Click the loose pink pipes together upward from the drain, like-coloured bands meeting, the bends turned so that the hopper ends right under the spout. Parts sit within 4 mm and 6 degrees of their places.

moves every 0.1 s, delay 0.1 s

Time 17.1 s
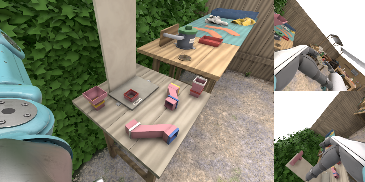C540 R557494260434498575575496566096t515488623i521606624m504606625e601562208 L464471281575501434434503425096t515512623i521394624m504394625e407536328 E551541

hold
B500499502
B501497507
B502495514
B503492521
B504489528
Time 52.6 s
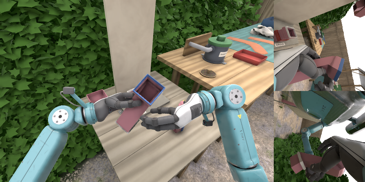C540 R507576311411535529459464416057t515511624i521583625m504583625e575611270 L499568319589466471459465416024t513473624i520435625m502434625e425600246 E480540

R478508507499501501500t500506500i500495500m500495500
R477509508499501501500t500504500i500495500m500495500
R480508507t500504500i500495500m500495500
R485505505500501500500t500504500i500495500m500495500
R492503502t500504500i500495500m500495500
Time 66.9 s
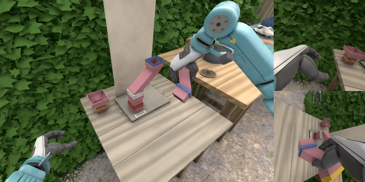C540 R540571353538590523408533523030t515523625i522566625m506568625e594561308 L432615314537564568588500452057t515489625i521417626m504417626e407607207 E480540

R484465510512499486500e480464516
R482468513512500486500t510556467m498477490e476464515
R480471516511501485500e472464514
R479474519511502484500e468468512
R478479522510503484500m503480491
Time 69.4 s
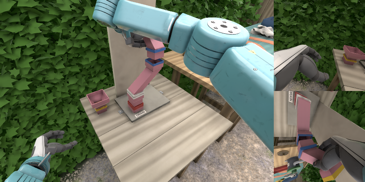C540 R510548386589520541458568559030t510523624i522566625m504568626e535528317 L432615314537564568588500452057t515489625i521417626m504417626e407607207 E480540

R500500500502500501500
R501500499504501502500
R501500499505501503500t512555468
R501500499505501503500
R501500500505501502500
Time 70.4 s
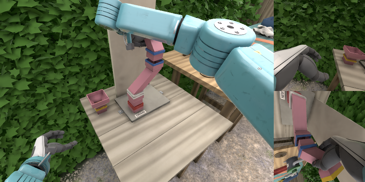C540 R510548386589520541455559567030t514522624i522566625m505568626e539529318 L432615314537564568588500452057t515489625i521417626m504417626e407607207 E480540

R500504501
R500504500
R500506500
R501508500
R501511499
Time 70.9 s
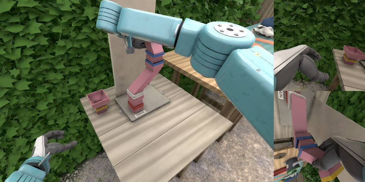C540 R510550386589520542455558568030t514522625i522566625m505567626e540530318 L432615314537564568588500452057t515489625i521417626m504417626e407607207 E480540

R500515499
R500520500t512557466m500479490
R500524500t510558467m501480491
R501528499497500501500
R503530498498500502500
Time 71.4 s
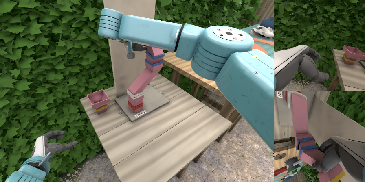C539 R511553386589519542455556570030t510516624i521560624m504561623e541532320 L432615315537564568588500452057t515489625i521417626m504417626e406608208 E480540

R500502503499500500500i499470483m501486493 L500502502
R500503504499500500500
hold
hold
hold
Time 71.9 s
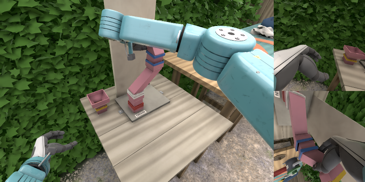C540 R511553386588520542454553571030t508515623i521559624m506560623e542532319 L432615314537564568588500452057t515489625i521417626m504417626e407608207 E480540

R501505501
R501504501
R501503501
R501502501m499484492
R501501501 L500500501
R501500500
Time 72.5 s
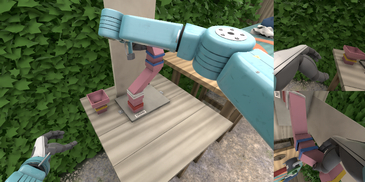C540 R511553386588520542454554571030t508516623i521559624m506561623e542532319 L432615314537564568588500452057t515489625i521417626m504417626e407607207 E480540

R501498500
R501492501
R500488501t516561469i499468481m499482491
R500491500
hold
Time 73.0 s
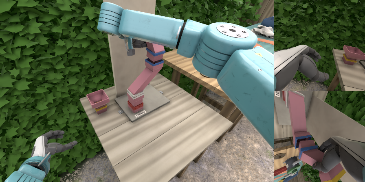C540 R511549386589520542454554570030t510517624i521561624m506562624e542530319 L432615314537564568588500452057t515489625i521417626m504417626e407607207 E480540

R500500500
Rt511560469i499465480
hold
hold
R499500500498500498500
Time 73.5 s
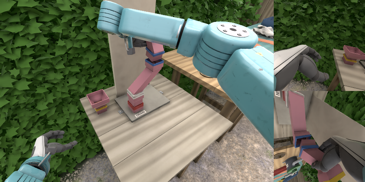C540 R511549386589520542454554570030t513518624i521562624m506562624e542530319 L432615314537564568588500452057t515489625i521417626m504417626e407607207 E480540

R499500500496499497500
R499500501493499496500
R498500501491499495500
R498500501491499495500
R498500501491499495500
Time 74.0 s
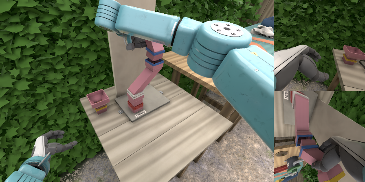C540 R510549386589518541458565563030t513518624i521562624m506562624e538529318 L432615314537564568588500452057t515489625i521417626m504417626e407607207 E480540

R499501501493499496500
R499501500495499497500
Rt509560469m499481490
hold
hold
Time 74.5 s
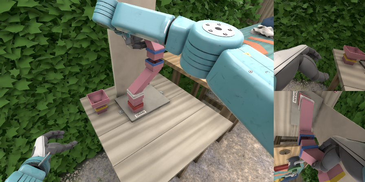C540 R510549386590517540461573556030t511518624i520562624m503562624e533529316 L432615314537564568588500452057t515489625i521417626m504417626e407607207 E480540

R500499499
R500498499499500500500
R500499499
hold
hold
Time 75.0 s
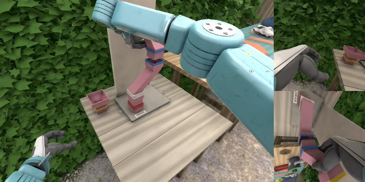C540 R510549386590518540461573556030t511518624i520562624m502562624e533529316 L432615314537564568588500452057t515489625i521417626m504417626e407607207 E480540

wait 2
R500500500500502501500t510559470i499464479
R500501500501502502500
hold
R501500500
hold
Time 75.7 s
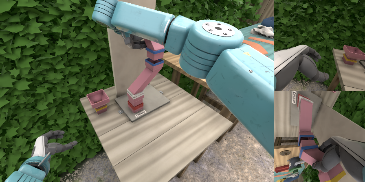C540 R510549386590519539460572557030t511518624i521562624m502562624e533529316 L432615314537564568588500452057t515489625i521417626m504417626e407607207 E480540

hold
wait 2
R500500500501501501500
R500500500502501501500t509559470m503480489
R500500500502500501500
hold
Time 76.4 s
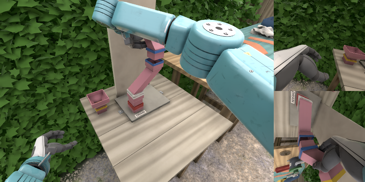C540 R510549386590519539460571559029t507518623i522561624m509563624e533529316 L432615314537564568588500452057t515489625i521417626m504417626e407607207 E480540

Rt517558471i497467480m494480490
Rt525556473i497469481m494479489
Rt529555473m496477488
R500500500502500501500
R500500500504501502500t529556472
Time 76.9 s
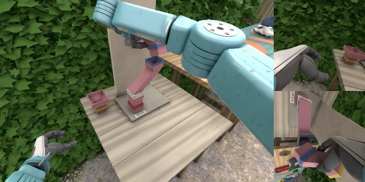C540 R510549386590519539459570559027t498520622i522559624m505565624e534529316 L432615314537564568588500452057t515489625i521417626m504417626e407607207 E480540

R500500500506501504500
R500500500509502505500i499465479
R500500500511502506500t512560469m504481490
R500501500513502507500
R500500500514502508500t506560469m502483491
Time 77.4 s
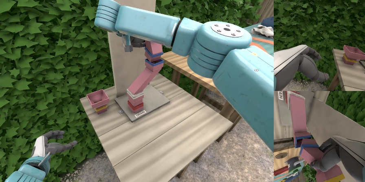C540 R510549386589522540456556570029t518517625i520562625m505560623e538530318 L432615314537564568588500452057t515489625i521417626m504417626e407607207 E480540

R500500500513503508500
R500500500511502506500
R500501500509502505500t505560469
R500501500507501504500
R500500500505501503500
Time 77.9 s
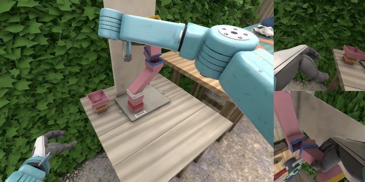C540 R510549386588524541452534581030t514517624i520562625m503561624e544532319 L432615314537564568588500452057t515489625i521417626m504417626e407607207 E480540

hold
hold
R500500500498500498500t508560469m502481489
R500500501495499497500
R500500501492498496500
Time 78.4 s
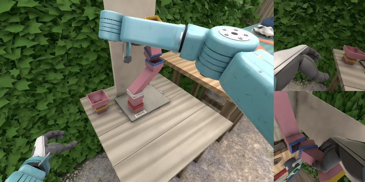C540 R510550386588524541453534582030t511518624i521562624m508563624e544532319 L432615314537564568588500452057t515489625i521417626m504417626e407607207 E480540

R500499500490498495500t512559470m495481490
R499499500488498493500t518558471m494480490
R499499500487498492500t522557472m495478489
R499499501486497492500
R500499501486497493500t521559471m503477488
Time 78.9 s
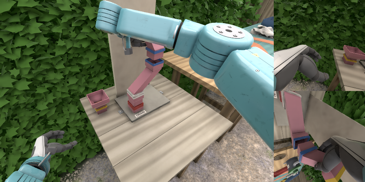C540 R510549386589521540455555571029t506518624i520561624m499563624e540530318 L432615314537564568588500452057t515489625i521417626m504417626e407607207 E480540

R500499500488498494500
R500499500491498495500
R499499500493498496500t512560469m497481490
R500500500495499497500
R500500500
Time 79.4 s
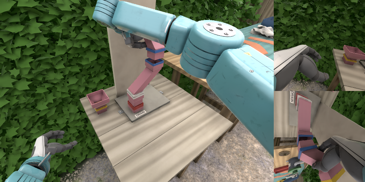C540 R510549386590520539459571557030t511517624i521561624m508562624e533529316 L432615314537564568588500452057t515489625i521417626m504417626e407607207 E480540

hold
hold
hold
R500500500502501501500t513556474i499469483m498482491
R500500500504501501500t512553477i499471484m498483491
R500500499505501501500t511551479m498484492
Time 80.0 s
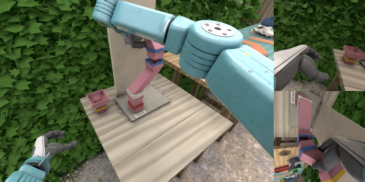C540 R510549386590520539460571558030t511517624i521561624m506562624e533529316 L432615314537564568588500452057t515489625i521417626m504417626e407607207 E480540

R500500499504501501500t510550480i499472485
R500500500502500501500t509548482i500472486m500485493
R500500500501500501500t507547482
Rt506547483i499472486
Rt506546484i501473487m500486493
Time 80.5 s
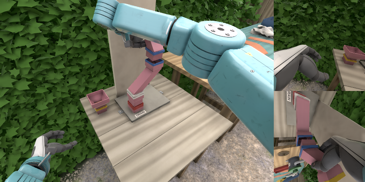C540 R510549386590519539459567562030t514517624i520562624m505562624e535529317 L432615314537564568588500452057t515489625i521417626m504417626e407607207 E480540

Rt505546484
hold
hold
R501499500
hold
Rt504545484
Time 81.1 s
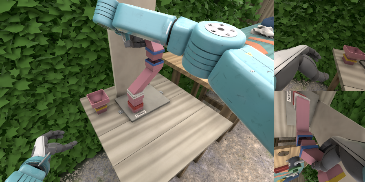C540 R510549386590519539459567562030t513517625i519562624m504562624e535529317 L432615314537564568588500452057t515489625i521417626m504417626e407607207 E480540

hold
hold
R499501500499500499500
R499502500497500498500
R499502499495500498500
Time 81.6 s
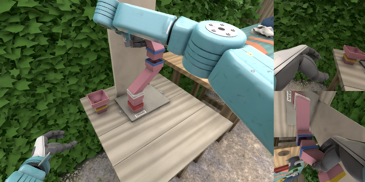C540 R510549386590519539460568561030t511517625i519562624m504562624e534529316 L432615314537564568588500452057t515489625i521417626m504417626e407607207 E480540

R499502499495499498500
R500501499496499498500
R500502500496500498500t504545484
hold
hold
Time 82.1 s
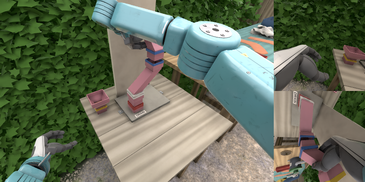C540 R510550386591519538462574556030t511517625i519562624m504562624e531529315 L432615314537564568588500452057t515489625i521417626m504417626e407607207 E480540

hold
R501499499506501504500
R501498498511502507500
R503499496513501508500t509544485
R503501495511501507500
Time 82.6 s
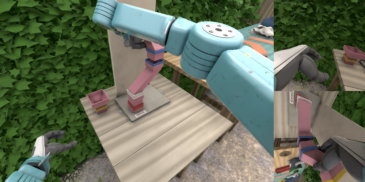C540 R510550386590520538459568561030t507518624i519562624m504563624e535529317 L432615314537564568588500452057t515489625i521417626m504417626e407607207 E480540

R503504496507500505500
R501505498
R502504497
R503502495499501499500
R502502498497501498500
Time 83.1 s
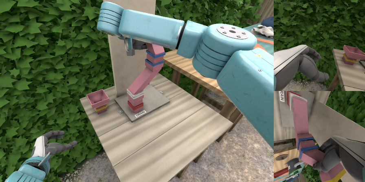C540 R511551384589523540454557568030t508517624i519562624m504563624e543531319 L432615314537564568588500452057t515489625i521417626m504417626e407607206 E480540

R500504501495500497500
R499507503493500496500
R498509504492500495500
R498510503493500495500
R499510502495500497500
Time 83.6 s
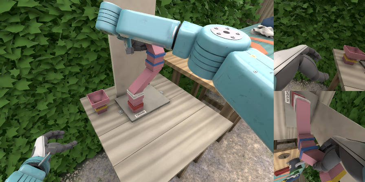C540 R510553385590521539458565563030t508517624i518562624m503563624e538531318 L432615314537564568588500452057t515489625i521417626m504417626e407607207 E480540

R501508500
R501507499
R501507499498501499500
R501506499
R501506499498500500500
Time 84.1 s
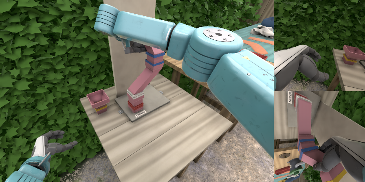C540 R510554386591519538460568562030t506517624i518561624m503563624e535532317 L432615314537564568588500452057t515489625i521417626m504417626e407607207 E480540

R502504498t512544485i502475488
R502501499503500502500
R501498500506501504500
R501499500506501504500
R500500500504500503500
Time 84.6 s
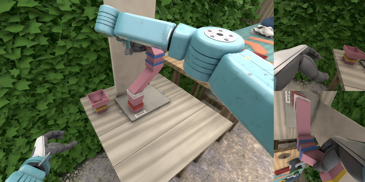C540 R510554386590520538459564564030t508517624i518562624m503563624e536532318 L432615314537564568588500452057t515489625i521417626m504417626e407607207 E480540

R500503500
R500504500501500500500
R499505500500500499500
R499505501498500499500
R500504501498500499500
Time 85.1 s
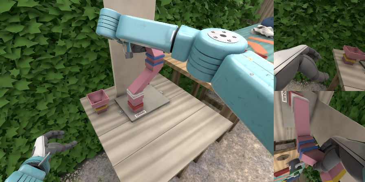C540 R510555385590521539457561566030t507517624i518561624m504563624e538533318 L432615314537564568588500452057t515489625i521417626m504417626e407607207 E480540

hold
hold
hold
R499506501499500499500t511545485
R499513501498500499500
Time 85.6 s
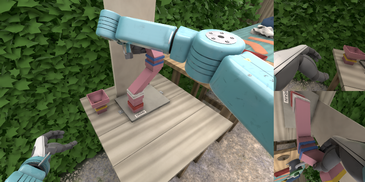C540 R510557386590520538458564565030t508517624i518561624m504563624e537534318 L432615314537564568588500452057t515489625i521417626m504417626e407607207 E480540

R502516499499501500500
R505513497
R506516496500502502500
R507518496500502502500t514548482i503479491m501490496
R507519496
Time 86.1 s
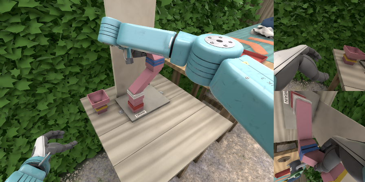C540 R511560386590520538458562567030t502517624i517560623m503562623e538536319 L432615314537564568588500452057t515489625i521417626m504417626e407608207 E480540

R508520496497502501500
R508521495
R501501502500500500500 L501500501
hold
hold
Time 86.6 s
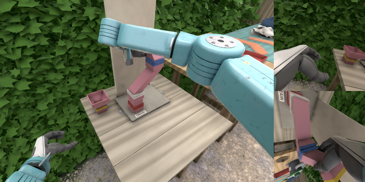C540 R510559386590519539457558569030t507518624i524561624m504564624e539535319 L432615314537564568588500452057t515489625i521417626m504417626e407608206 E480540

Rt512546483i496479491
hold
hold
R502502500
R502501500
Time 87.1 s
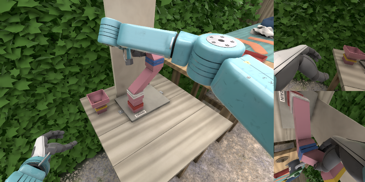C540 R510559386590520539457559569030t505519624i521562624m504564624e539535319 L432615314537564568588500452057t515489625i521417626m504417626e407607207 E480540

R501500500
R502501501
R502501502499501500500
R502500502
R502498501
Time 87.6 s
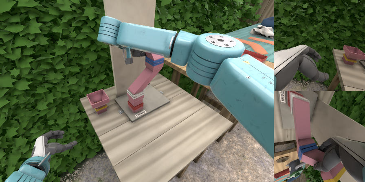C540 R510559386590521538458560568030t506519624i521562624m504564624e539535319 L432615314537564568588500452057t515489625i521417626m504417626e407607207 E480540

R502498501
Rt511545484i499477490m501487495
hold
hold
hold
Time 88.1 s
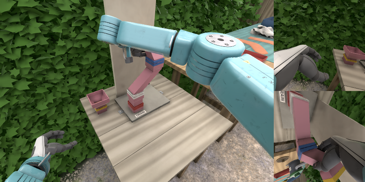C540 R510559386590521538457559568030t508519624i525562625m505565625e538535318 L432615314537564568588500452057t515489625i521417626m504417626e407607207 E480540

Rt504524495i497488496m499493498
R501501500499500500500t499500500i499500500m499500500
Rt500499500i500501500m500501500
R501500500t500499500i501502500m500502500
R496499498t501499500i501502500m501502500
R489498495t500498499i501503500m500502499
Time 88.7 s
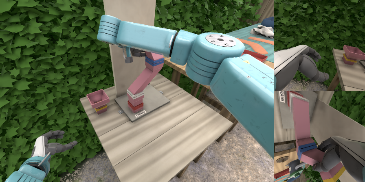C540 R510559386590521538457560568035t508516624i525564625m505567625e538535318 L432615314537564568588500452057t515489625i521417626m504417626e407607206 E480540

R481496492t503496499i499510500m500508500
R477494491t505494500i498516501m499514501
R477494491t505494501i497516501m499514501
R480496492t504497500
R488498495t503500500i498504500
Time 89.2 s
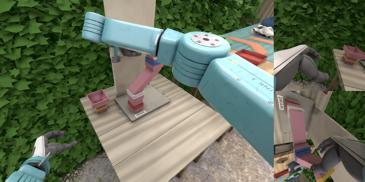C540 R500556382590521538457560568057t513509624i523581626m504582626e529534316 L432615314537564568588500452057t515489625i521417626m504417626e407607207 E480540

hold
hold
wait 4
R499501501
hold
hold
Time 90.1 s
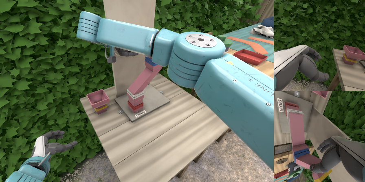C540 R498556381590521538457560568059t515510624i521583626m504584625e526534314 L432615314537564568588500452057t515489625i521417626m504417626e407607207 E480540

hold
R490497493499498501500t500495501i500505500m500505500
R481494485499496502500t500490501i500511500m500511500
R482493478499491505500t500485500i500515500m500515500
R491495475498487507500t500484499i500516499m500517500
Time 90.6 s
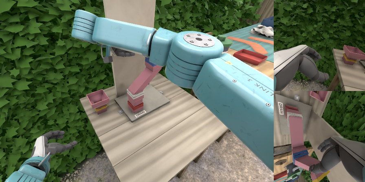C540 R494555378589522541455560566069t515505625i521588626m504589626e525533313 L432615314537564568588500452057t515489625i521417626m504417626e407607206 E480540

R498495473498485509500t500488498i500512498m500512499
R498494472498484509500
R497494471497484509500
R498496472497484509500m500501500
R497498474497483509500
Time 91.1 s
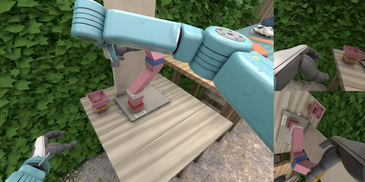C540 R489552363567538564428552545096t515488623i521603625m504606625e545533320 L432615314537564568588500452057t515489625i521417626m504417626e407607206 E480540

R496501476497483509500
R494504479498484509500
R492508481497484509500
R491512484497484509500
R490516486497484509500
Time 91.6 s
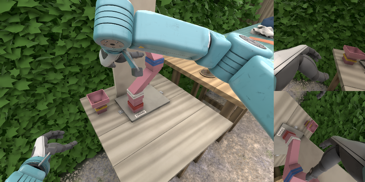C540 R486554353541549577411542520096t515488623i521603625m504606625e555537321 L432615314537564568588500452057t515489625i521417626m504417626e407607206 E480540

R489519489498483509500e521517499
R487522492498483509500e521518498
R486526494497483509500
R485530497497483509500
R484533499498483509500
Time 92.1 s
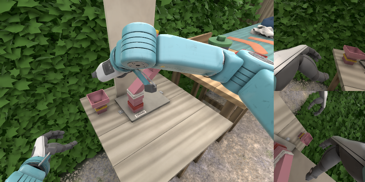C540 R478565347507557582404527490096t515488623i521603625m504606625e565547320 L432615314537564568588500452057t515489625i521417626m504417626e407607207 E480540

R483535501498484509500
R482536502498484509500e512523493
R482537502498483509500e510520493
R481538504498483509500e505518494
R479539507497484509500
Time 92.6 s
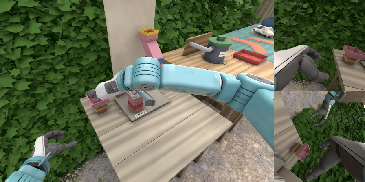C540 R468584347473559577409510460096t515488623i521603625m504606625e572560317 L432615314537564568588500452057t515489625i521417626m504417626e407607207 E480540

R479534514498489507500
R481528519499494504500
R485521519500497501500
R489515517
R494507510
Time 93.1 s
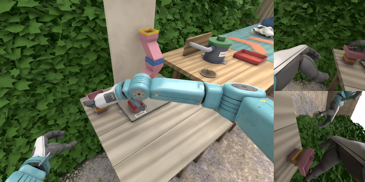C540 R457601354455558568417500445096t515488623i521603625m504606625e566566317 L432615314537564568588500452057t515489625i521417626m504417626e407607206 E480540

R498502503e497497501
hold
hold
hold
Rt500497499i500506498m500501500
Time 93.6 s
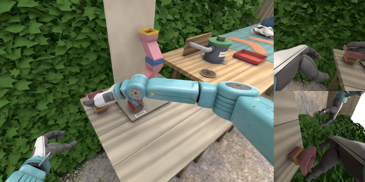C540 R455603356455557568417501445096t515488623i521603625m504606625e564565317 L432616314537564568588500452057t515489625i521417626m504417626e407607207 E480540

Rt500490495i500514493m500508496
Rt500482490i500522487m500516491
Rt498481487i500521485m500517488
Rt500485488m500516487
Rt501492492i500508491
